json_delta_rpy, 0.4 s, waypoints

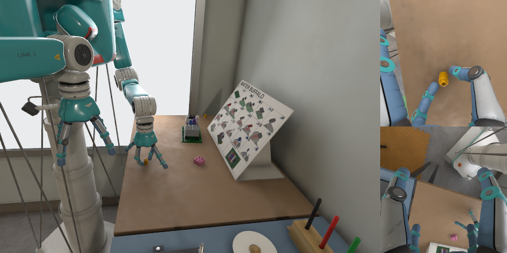R 272 -200 203, 0 1 -100, 0 100 1, 126, tips 0 -73 123, 72 0 123, 0 72 123, -72 0 123. L 309 37 17, 1 -1 -100, 24 97 -1, 27, tips 0 21 123, 96 0 108, 0 -20 123, -90 0 113. Base. Camera 624 -567 478, -22 88 -42, 96 27 6

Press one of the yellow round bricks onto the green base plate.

{"right": {"position": {"x": 0.1, "y": 0.1, "z": 0.0}}, "left": {"position": {"x": 0.7, "y": -0.2, "z": 0.0}, "rotation": {"roll": -0.1, "pitch": -0.1, "yaw": 0.0}, "grip": 0.15, "thumb": {"thumb_x": 0.0, "thumb_y": -5.0, "thumb_z": 0.0}, "index": {"index_x": 0.1, "index_y": 0.0, "index_z": -0.1}, "middle": {"middle_x": 0.0, "middle_y": 4.0, "middle_z": 0.0}, "ring": {"ring_x": -6.0, "ring_y": 0.0, "ring_z": -5.0}}, "base": {"forward": -0.1, "left": 0.0, "turn_left": 0.0}}
